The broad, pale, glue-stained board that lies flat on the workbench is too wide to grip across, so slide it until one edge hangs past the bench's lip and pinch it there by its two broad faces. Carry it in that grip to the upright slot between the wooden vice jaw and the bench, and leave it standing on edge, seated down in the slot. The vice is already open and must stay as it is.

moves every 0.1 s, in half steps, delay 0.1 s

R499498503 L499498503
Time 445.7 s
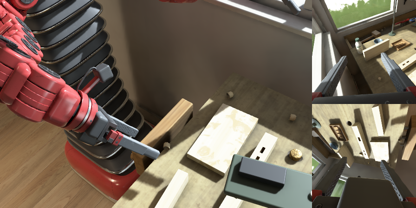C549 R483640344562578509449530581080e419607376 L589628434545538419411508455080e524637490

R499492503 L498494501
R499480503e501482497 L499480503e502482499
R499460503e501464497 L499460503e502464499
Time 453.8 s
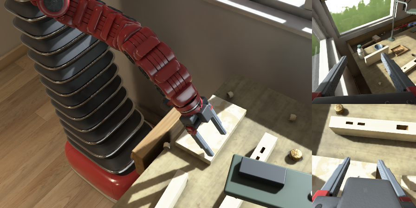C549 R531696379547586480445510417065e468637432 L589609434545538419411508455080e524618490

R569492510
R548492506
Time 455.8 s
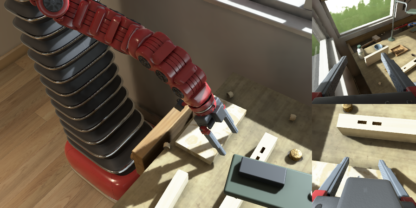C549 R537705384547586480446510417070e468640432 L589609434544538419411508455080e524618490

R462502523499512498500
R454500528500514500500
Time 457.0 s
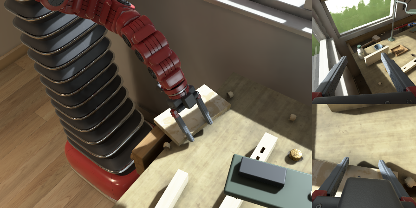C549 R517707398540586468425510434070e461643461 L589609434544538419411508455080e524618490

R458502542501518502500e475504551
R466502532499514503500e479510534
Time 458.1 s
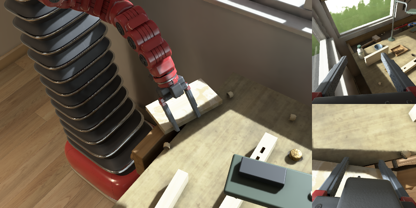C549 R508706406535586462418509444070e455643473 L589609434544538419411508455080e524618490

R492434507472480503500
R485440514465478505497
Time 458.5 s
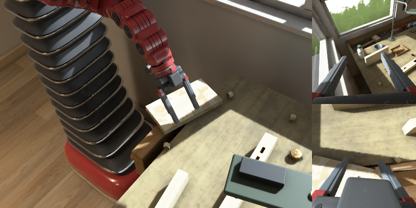C549 R508697407538581455424500435070e452641478 L589609434544538419411508455080e524618490

R475486532458474507500
R474490534458474507500
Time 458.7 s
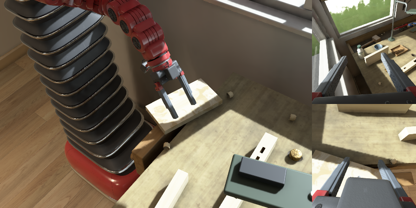C549 R506695409540576449429491430067e447642483 L589609434544538419411508455080e524618490

R473490537456472505500
R470492539459472506497
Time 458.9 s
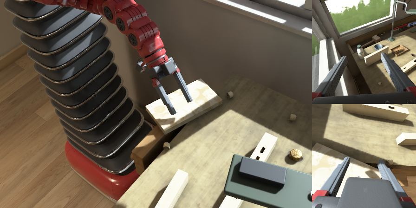C549 R504694413543569442436478426067e437645489 L589609434544538419411508455080e524618490

R473490540458472504500
R472490538459474506500
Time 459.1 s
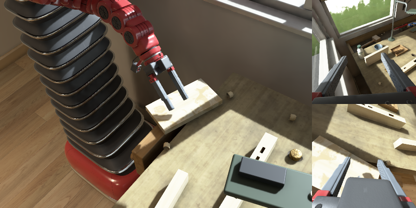C549 R502693415546565439441471425064e433646491 L589609434544538419411508455080e524618490

R473492540459474506500
R476490541459472506497
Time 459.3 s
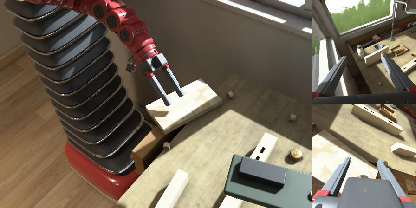C549 R499692419550556435449459425064e424647495 L589609434544538419411508455080e524618490

R475494543459472506500
R475494543461472505500
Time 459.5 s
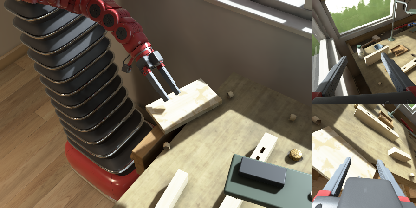C549 R497692422554550433456449426061e417649496 L589609434544538419411508455080e524618490

R477492540461472505500
R479492534461472505497
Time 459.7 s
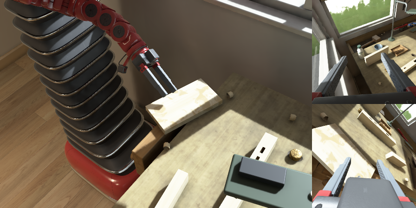C549 R496692425558545432461442428061e413651495 L589609434544538419411508455080e524618490

R481496530459474506500
R484498528458474504500
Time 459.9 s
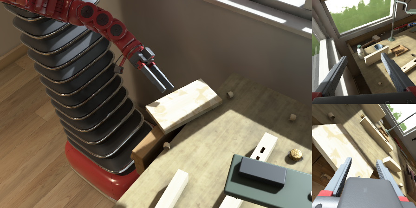C549 R494691429564537433469432433058e402656490 L589609434544538419411508455080e524618490

R486500527458474504500
R488502526459474506500
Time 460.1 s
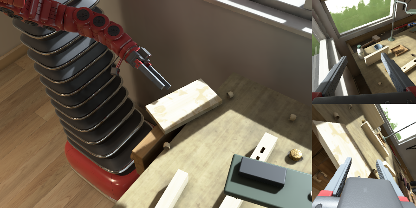C549 R492691431569530434475424440058e396660484 L589609434544538419411508455080e524618490

R488506526461474505500
R486512527461474505497
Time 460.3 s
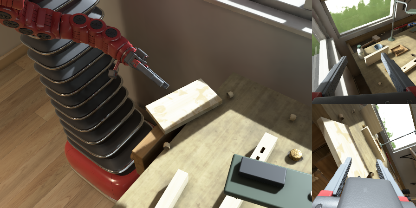C549 R491692433573523436481417448058e392663478 L589609434544538419411508455080e524618490

R484522528459472506497
R483528527459474506500
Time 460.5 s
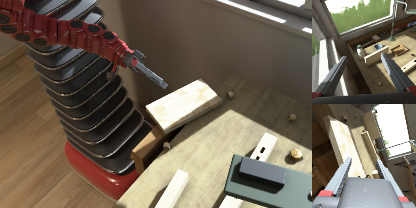C549 R491693435577519439484413453058e391664476 L589609434544538419411508455080e524618490

R488534523460474508500
R491540520462474507500
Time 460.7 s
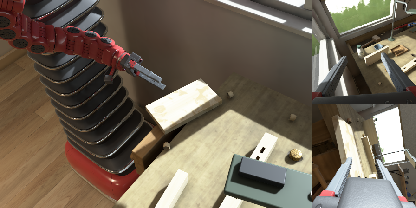C549 R490695437581513443489408463055e388666470 L589609434544538419411508455080e524618490

R495542515462474507500
R495544510462474507500
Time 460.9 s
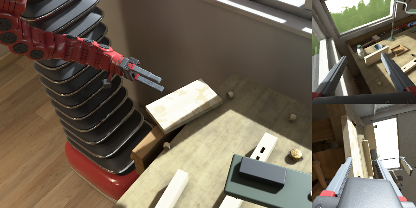C549 R489698439585509448493404473055e388669465 L589609434544538419411508455080e524618490

R497542507464476506500
R498538504468480505500
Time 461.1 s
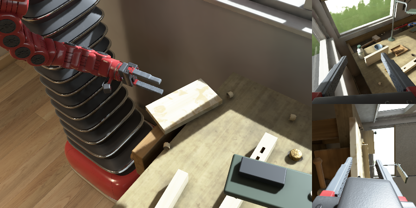C549 R489702440589505454497401484055e388671460 L589609434544538419411508455080e524618490

R498528501477486505500
R499520503486490504500
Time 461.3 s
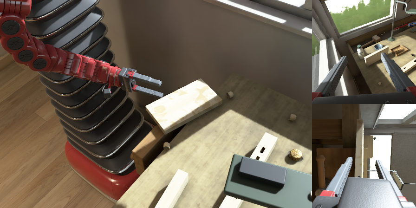C549 R489706440592501461499400496055e390673455 L589609434544538419411508455080e524618490

hold
hold
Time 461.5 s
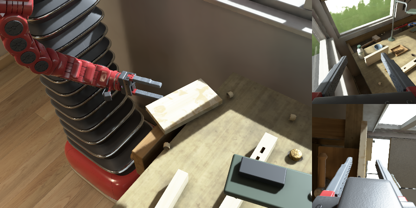C549 R488708440593500463500400499055e390673454 L589609434544538419411508455080e524618490

hold
hold
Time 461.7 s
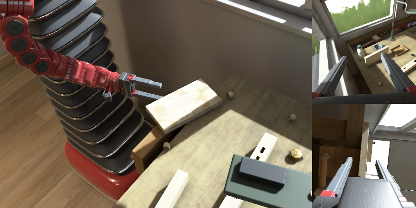C549 R489708440593500464500400500055e390673454 L589609434544538419411508455080e524618490

R508498498
R517498494500500500491
R535498488
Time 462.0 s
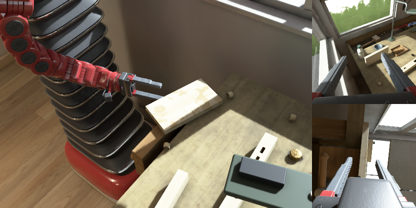C549 R489708440593500464500400500055e391674453 L589609434544538419411508455080e524618490

R548500483499502498485
R554500481
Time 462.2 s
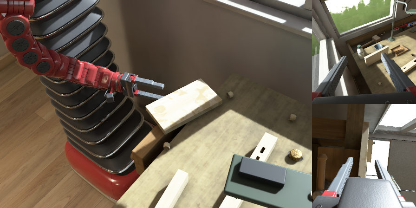C549 R491708439593500464500400500046e392674453 L589609434544538419411508455080e524618490

R552500482498502501496
R540502485
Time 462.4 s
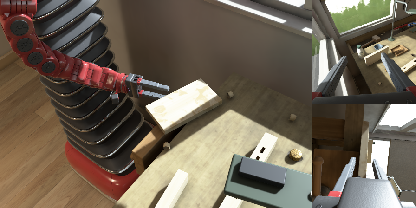C549 R496708438593499463499400500040e397675453 L589609434544538419411508455080e524618490

R530500489
R516498492
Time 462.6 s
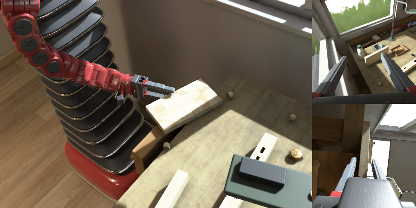C549 R501709436593500463500400501036e401675453 L589609434544538419411508455080e524618490

hold
hold
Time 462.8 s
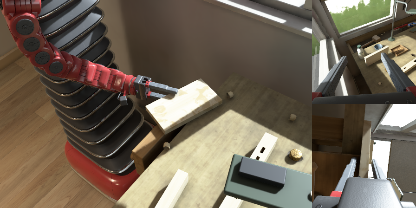C549 R502709435593500463500400501036e402675453 L589609434544538419411508455080e524618490

R498498501500500500464
hold
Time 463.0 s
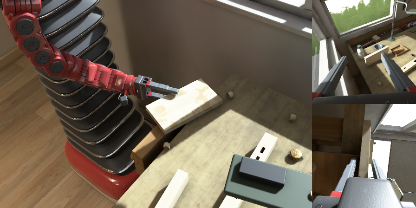C549 R502708435593500463500400501036e402675452 L589609434544538419411508455080e524618490

hold
hold
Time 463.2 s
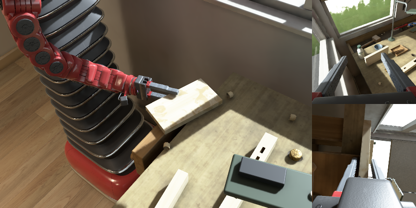C549 R502709435593500463500400501020e402675452 L589609434544538419411508455080e524618490

hold
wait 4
Re504500491
